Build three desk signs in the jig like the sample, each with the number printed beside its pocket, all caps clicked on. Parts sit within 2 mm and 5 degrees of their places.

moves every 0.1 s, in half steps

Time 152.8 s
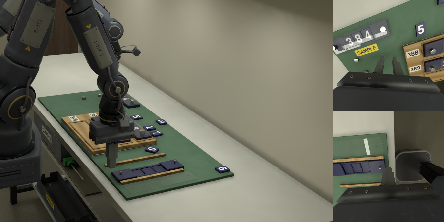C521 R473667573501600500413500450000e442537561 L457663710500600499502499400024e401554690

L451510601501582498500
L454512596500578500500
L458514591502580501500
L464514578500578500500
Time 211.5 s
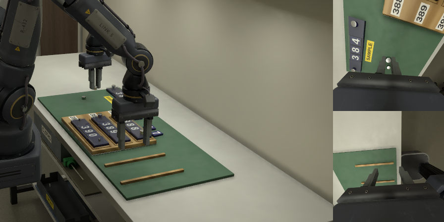C521 R488647566500600500413500451060e433534551 L443661712500600500423500437015e385552699

L490486394
L490490394
L489492396500500500500
L489494393
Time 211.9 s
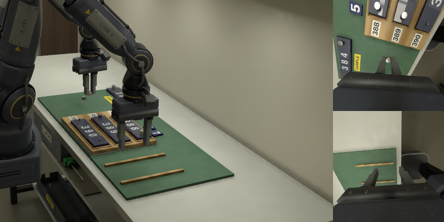C521 R488647566500600500413500451060e433534551 L441659690500600500423500437015e385546691

L489496393
L489498396
L490502398
L492504404
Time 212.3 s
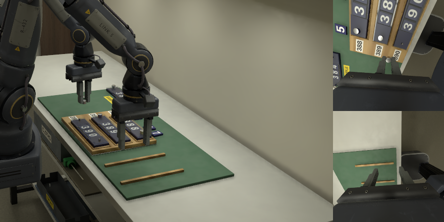C521 R488647566500600500413500451060e433534551 L439659669500600500423500437015e388543684

L491506413
L493508434500500500500
L494510458
L496506479
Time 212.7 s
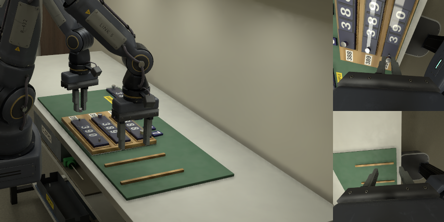C521 R488647566500600500413500451060e433534551 L439661656500600501423500437015e392542678

hold
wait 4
L499500502
hold
hold
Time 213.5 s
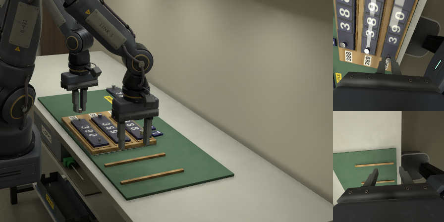C521 R488647566500600500413500451060e433534551 L438661657500600500423500437015e393543678

hold
L497512501
L496526503
L496528503
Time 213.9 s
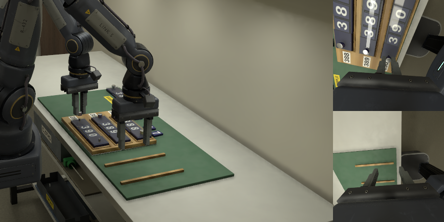C521 R488647566500600500413500451060e433534551 L438665657500600500423500437015e395544678

L497520501
L498514499
L498512499
L497510501
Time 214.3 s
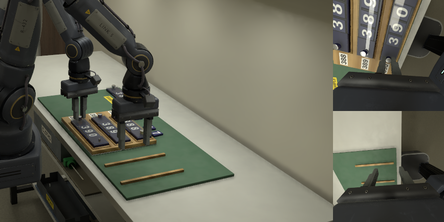C521 R488647566500600500413500451060e433534551 L438668657500600500423500437015e398545677

L497510501
L499508502
L499510502
hold
hold
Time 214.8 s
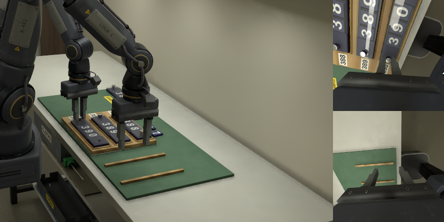C521 R488647566500600500413500451060e434534551 L438668657500600500423500437015e399545677

L499504502
L499500502500500500510
L499500502500500500509
hold
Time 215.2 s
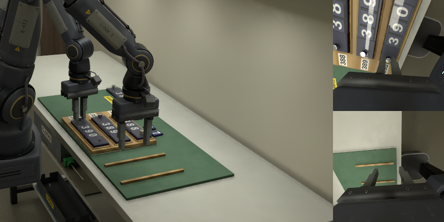C521 R488647566500600500413500451060e433534551 L438668657500600500423500437019e399546678

hold
L498496499
L498484499
L497474505
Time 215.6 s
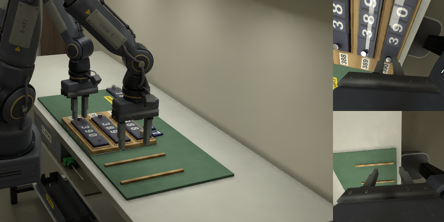C521 R488647566500600500413500451060e433534551 L438667657500600500423500437024e398545678

L494472531
L493478562
L491486591
L488492608
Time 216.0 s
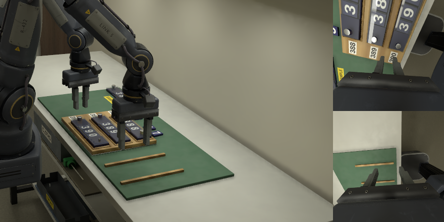C521 R488647566500600500413500451060e433534551 L437663671500600500423500437024e390544683

L486496616
L484500619
L486504616
L486506616
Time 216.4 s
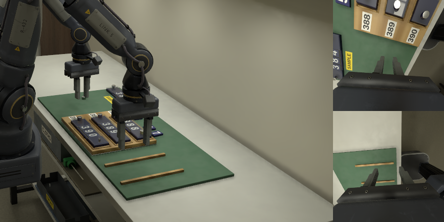C521 R488647566500600500413500451060e433534551 L434663695500600500423500437024e383546692

L488508617
L488510617
L487512610
L490514593
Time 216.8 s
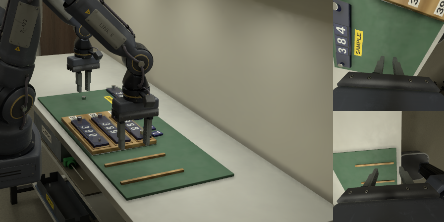C521 R488647566500600500413500451060e433534551 L432666718500600500423500437024e380551700

L492516569
L494516544
L497510521
hold
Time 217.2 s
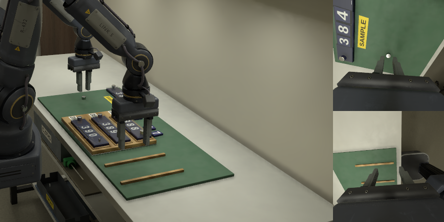C521 R488647566500600500413500451060e433534551 L431668727500600500423500437024e380555704

hold
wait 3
L499498497
hold
hold
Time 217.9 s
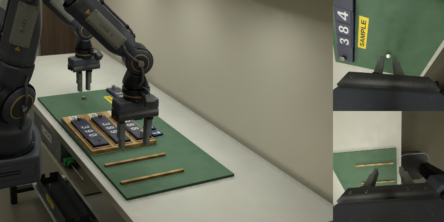C521 R488647566500600500413500451060e433534551 L431668727500600500423500437024e380554704

hold
L498514499
L497528501
L497534501
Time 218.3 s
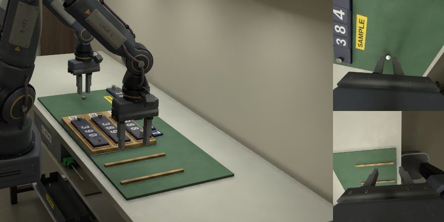C521 R488647566500600500413500451060e433534551 L431672727500600500423500437024e382556705

L497528501
L498518499
L498512499
hold
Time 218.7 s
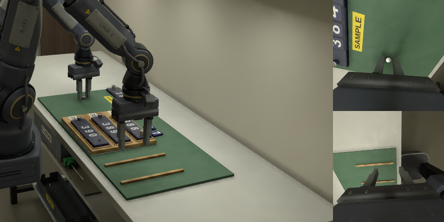C521 R488647566500600500413500451060e433534551 L431676727500600500423500437024e383558707

hold
hold
L498498499500500500476
hold
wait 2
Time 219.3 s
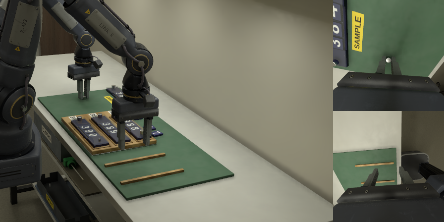C521 R488647566500600500413500451060e433534551 L431676727500600500423500437015e384558707

hold
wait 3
L499488497
L500474496
L504458480
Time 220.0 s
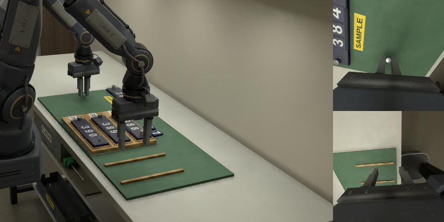C521 R488647566500600500413500451060e433534551 L431673727500600500423500437015e383557706

L509448459
L516450429
L522460407
L526470395
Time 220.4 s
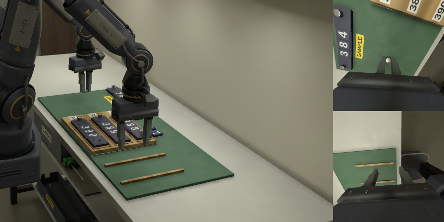C521 R488647566500600500413500451060e433534551 L435664711500600501423500437015e381550699

L528476392
L527480389
L526484391
L526488391
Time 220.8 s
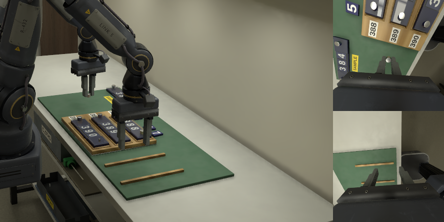C521 R488647566500600500413500451060e433534551 L441660689500600501423500437015e385546691

L526490391
L527492389
L526494391
L526494391
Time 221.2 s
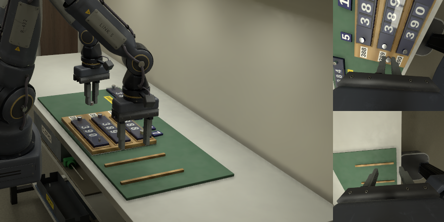C521 R488647566500600500413500451060e433534551 L447659666499600500423500437015e393545683

L526496391
L527498389
L526498391
L528500388
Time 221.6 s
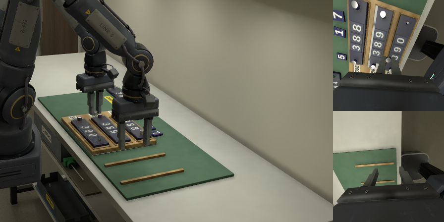C521 R488647566500600500413500451060e433534551 L453658643499600500423500437015e402546673

L527502389
L524504399
L521504413
L515506433
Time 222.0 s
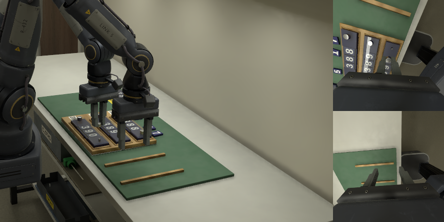C521 R488647566500600500413500451060e433534551 L458660623499600500423500437015e411549660

L509508455
L504506480
hold
L497498501499500497500
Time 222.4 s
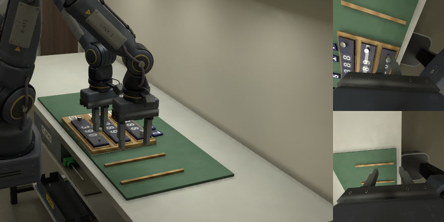C521 R488647566500600500413500451060e433534551 L459661619500600500423500437015e414550656

hold
L497498501
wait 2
L498498503
hold
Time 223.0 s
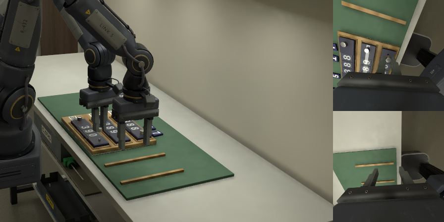C521 R488647566500600500413500451060e433534551 L459661619501600500423500437015e413550656

hold
L497500501
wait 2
L497514501
L497528501
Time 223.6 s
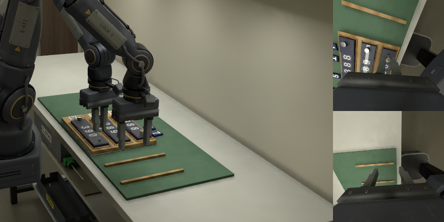C521 R488647566500600500413500451060e433534551 L459662619501600500423500437015e414550656

L497530501499500502500
L497524501
L499514502500500500500
L497512501
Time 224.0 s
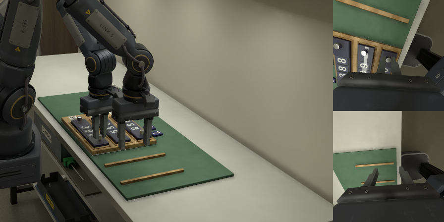C521 R488647566500600500413500451060e433534551 L459667619500600500423500437015e417553656

L497510501
L497510501
L497508501
L497510501
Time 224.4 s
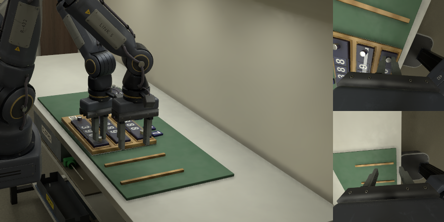C521 R488647566500600500413500451060e433534551 L459668619500600500423500437015e418554655

hold
hold
L497504501
L497498501500500500510
L497498501500500500509
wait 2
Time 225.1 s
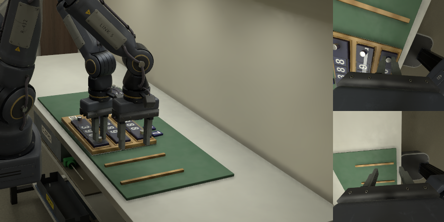C521 R488647566500600500413500451060e433534551 L459668619500600500423500437015e418554655

hold
hold
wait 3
L499498502
L499496502
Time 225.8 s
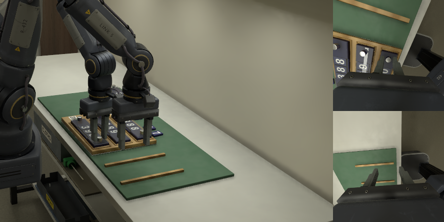C521 R488647566500600500413500451060e433534551 L459668619500600500423500437024e418554655

L499486502
L496472503501500498540
L491454511501500498540
L482440524500500500540
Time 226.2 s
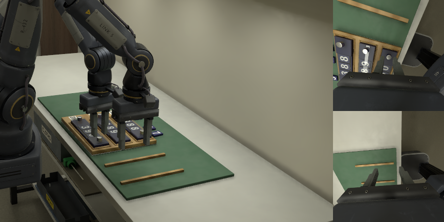C521 R488647566500600500413500451060e433534551 L459663620500600500423501437031e414551656

L469434551499500502539
L458440571
L450448586500500500500
L448458590
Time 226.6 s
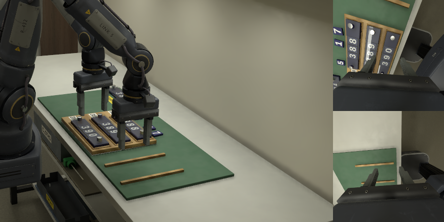C521 R488647566500600500413500451060e433534551 L451651634500600500422500437070e400543667

L447466592
L446472593
L446476593
L445480595
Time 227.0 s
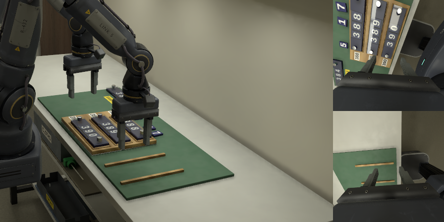C521 R488647566500600500413500451060e433534551 L441645653500600500422500437070e383538677

L448486590
L454492579
L464498560
L476504539
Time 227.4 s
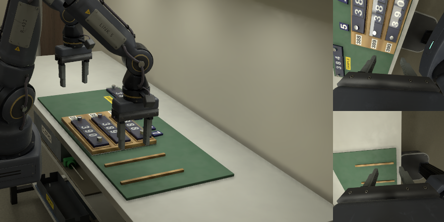C521 R488647566500600500413500451060e433534551 L431643669500600500423500437070e370537680

L488504518
hold
hold
hold
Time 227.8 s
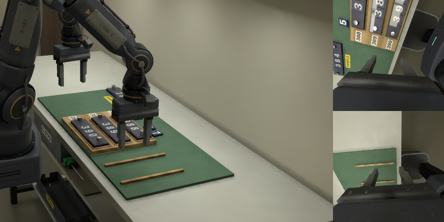C521 R488647566500600500413500451060e433534551 L430644672500600500423500437070e369537680

hold
hold
hold
hold
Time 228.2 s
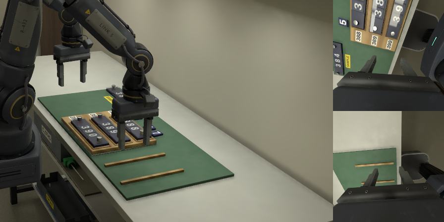C521 R488647566500600500413500451060e433534551 L430644672500600500423500437070e369537680

hold
hold
hold
hold
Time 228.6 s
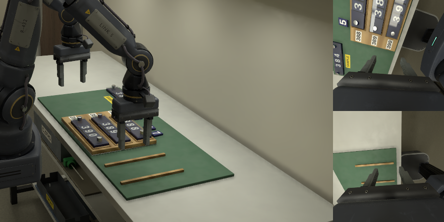C521 R488647566500600500413500451060e433534551 L430644672500600500423500437070e369537680

done
